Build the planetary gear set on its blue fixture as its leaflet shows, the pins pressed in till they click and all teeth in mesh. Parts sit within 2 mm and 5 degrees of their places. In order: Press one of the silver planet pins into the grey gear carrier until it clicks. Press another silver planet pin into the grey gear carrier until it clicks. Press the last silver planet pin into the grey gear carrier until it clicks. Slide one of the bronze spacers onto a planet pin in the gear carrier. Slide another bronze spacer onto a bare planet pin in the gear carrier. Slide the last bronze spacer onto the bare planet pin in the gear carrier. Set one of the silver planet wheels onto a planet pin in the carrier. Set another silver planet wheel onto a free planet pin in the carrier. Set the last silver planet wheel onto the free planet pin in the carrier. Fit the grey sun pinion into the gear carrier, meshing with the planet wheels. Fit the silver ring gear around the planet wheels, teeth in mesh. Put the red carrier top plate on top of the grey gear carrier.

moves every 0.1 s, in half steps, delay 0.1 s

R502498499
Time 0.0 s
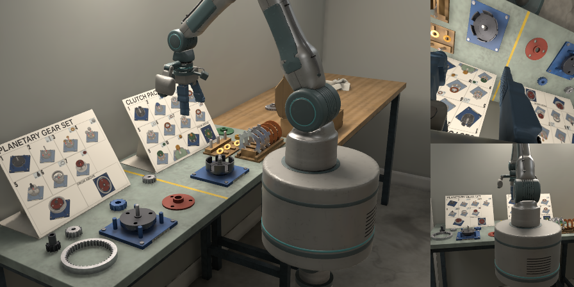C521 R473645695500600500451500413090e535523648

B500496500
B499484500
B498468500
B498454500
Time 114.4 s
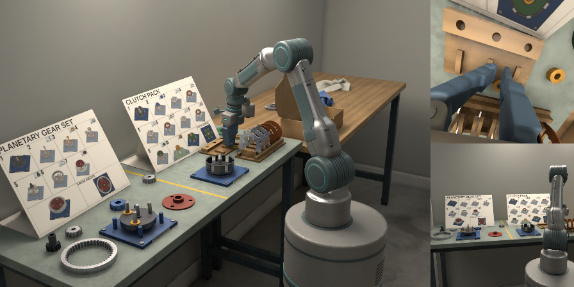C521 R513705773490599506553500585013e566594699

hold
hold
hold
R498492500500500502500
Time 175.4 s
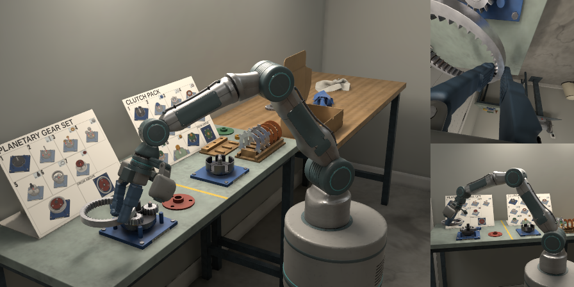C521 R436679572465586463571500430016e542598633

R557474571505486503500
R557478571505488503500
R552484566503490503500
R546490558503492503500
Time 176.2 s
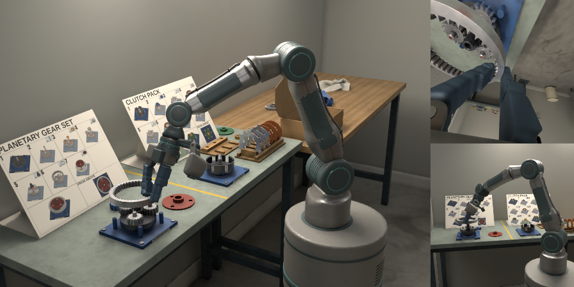C521 R454677594469586460580500440016e560587647

R505526505
R501520502503500505500
R503508503
R503500503
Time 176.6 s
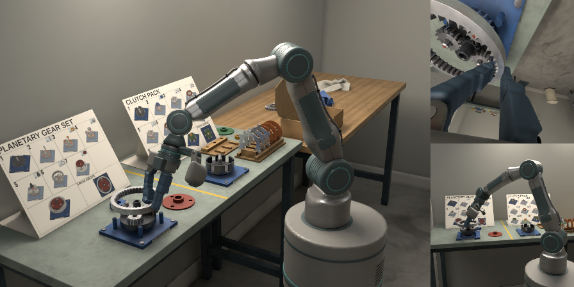C521 R454683595470587460580501440016e558588646

hold
hold
R501490502503500505500
hold
hold
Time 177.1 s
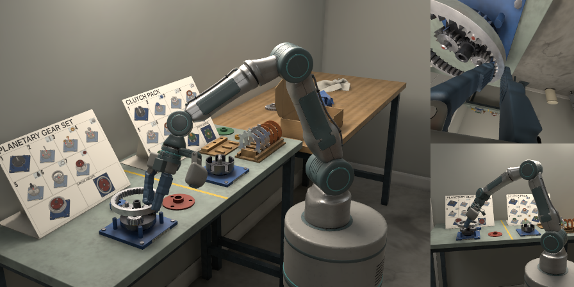C521 R454684595469587460580501440016e558588646

R504492501503500505500
hold
hold
hold
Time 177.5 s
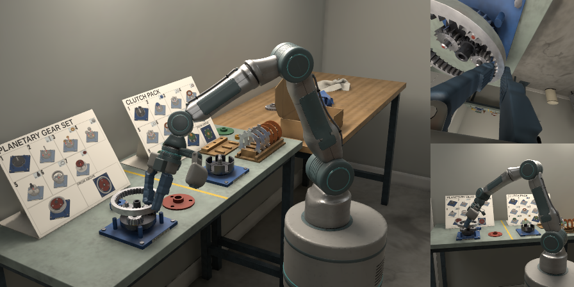C521 R454684595469586461580502440016e558588646

R501510504503500505500
R501526504
R503526505
R503512505
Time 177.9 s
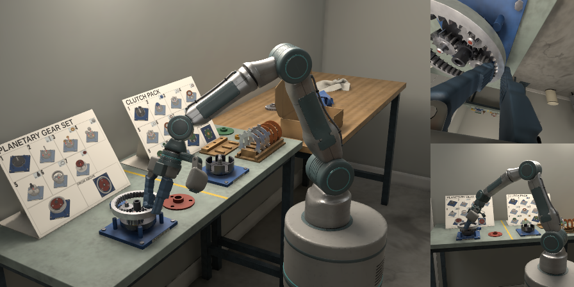C521 R454688595469586461580502441016e557588646

R503504503
R501506502503500505500
R501508502
R501508502
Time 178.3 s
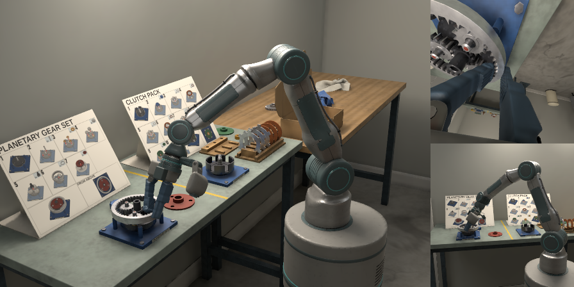C521 R454691595468586461580502441016e556589645

R503508503
R503506503
R501502502
R501498502
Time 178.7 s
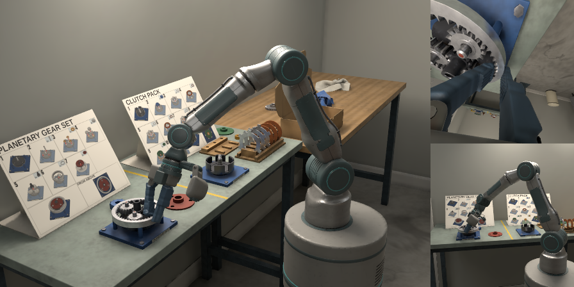C521 R454694595468586461580503441016e554589645

hold
hold
R502492500
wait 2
R503494503503500505500
R501498502500500502510
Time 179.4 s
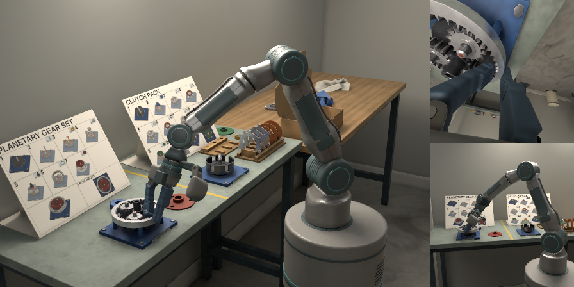C521 R454694595468586461580502440016e554589645

R501498502500500500505
hold
R502498500
hold
